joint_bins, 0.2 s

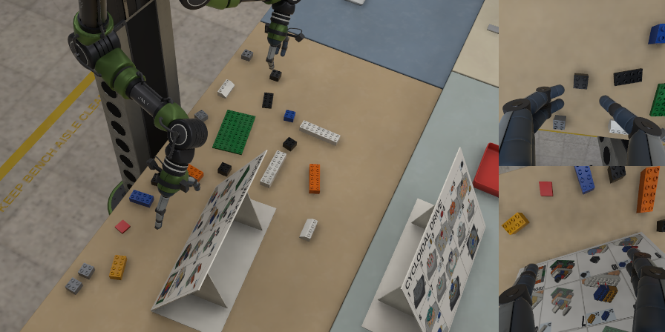R joints 9 -22 108 -40 -81 -95, 311 -326 160, 0 0 -100, -1 100 0, 126, tips 0 -75 146, 12 74 147, -12 74 147. L joints 63 -24 98 25 -106 39, 185 331 92, 0 0 -100, 21 -98 0, 51, tips 0 35 145, 12 -34 147, -12 -34 147. Torso joints 822. Base. Camera 941 -926 1536, -32 48 -82, 81 58 2

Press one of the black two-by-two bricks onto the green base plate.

128 128 128 128 128 128 255 128 128 128 128 128 128 128 128 128 128 131 119 127 134 125 104 128 128 128 128 128 128 128 128 128 128 128 128 128
